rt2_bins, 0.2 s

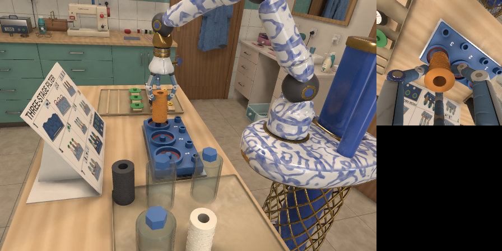R 474 -232 175, 0 0 -100, -4 100 0, 48, tips 0 -32 146, 27 16 146, -29 16 146. Base. Camera 644 649 552, -28 -83 -49, -96 27 9

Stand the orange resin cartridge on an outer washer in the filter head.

0 131 125 121 128 128 128 195 128 128 128 128 128 128 128 128 128 128 128 128
